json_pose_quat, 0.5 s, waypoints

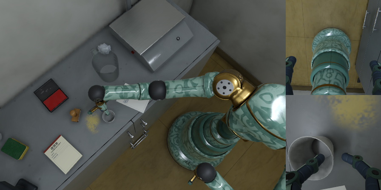R 419 -471 50, 14 16 -98, 7 -99 -15, 20, tips 0 -16 97, 0 15 96. L 303 -5 26, 0 0 -100, 0 -100 0, 83, tips 0 50 96, 0 -49 97. Camera 447 -188 1015, -21 -22 -95, -72 69 0
{"right": {"position": [0.419, -0.471, 0.050], "rotation": [0.077, -0.994, -0.031, -0.070], "gripper": 0.020, "thumb": [0.000, -0.016, 0.097], "index": [0.000, 0.015, 0.096]}, "left": {"position": [0.303, -0.005, 0.026], "rotation": [0.001, -1.000, 0.000, 0.001], "gripper": 0.083, "thumb": [0.000, 0.050, 0.096], "index": [0.000, -0.049, 0.097]}}

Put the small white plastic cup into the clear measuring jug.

{"right": {"position": [0.419, -0.471, 0.045], "gripper": 0.010, "thumb": [0.000, -0.010, 0.097], "index": [0.000, 0.011, 0.096]}, "left": {"rotation": [0.000, -1.000, 0.000, 0.001]}}
